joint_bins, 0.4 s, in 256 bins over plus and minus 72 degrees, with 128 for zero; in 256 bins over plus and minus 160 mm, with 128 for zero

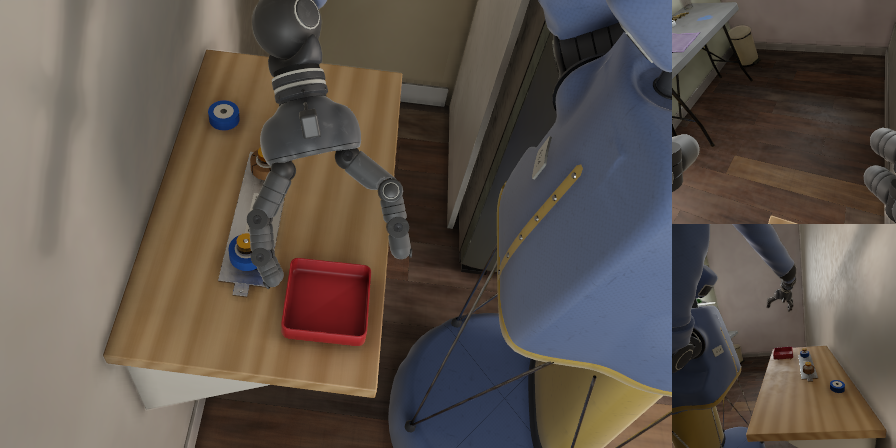R joints 147 14 -124 117 19 32 -136, 454 296 319, -33 74 -58, 94 28 -19, 125, tips 0 -74 177, 15 73 178, -15 73 178. Torso joints 508. Base. Camera 436 722 968, 3 -59 -81, -99 -13 6

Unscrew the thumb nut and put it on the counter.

131 134 133 131 102 133 141 210 128 128 128 128 128 128 128 128 128 128 128 128 128
